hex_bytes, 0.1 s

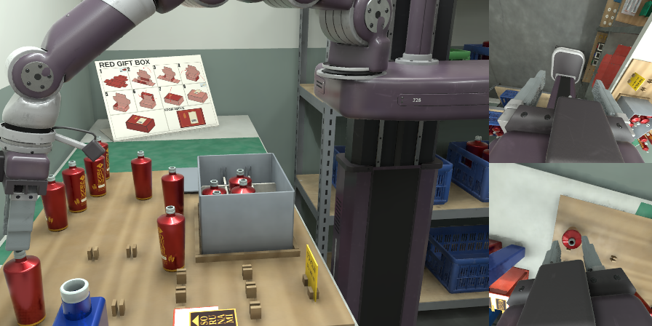R -318 301 569, -21 97 -13, -51 0 86, 42. L 438 206 614, 0 100 0, -99 0 -11, 94. Base. Camera 1277, 0 33 94, 100 0 0

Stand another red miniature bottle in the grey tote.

7EF7FC85E8008008008C4800800800800800800000800800800
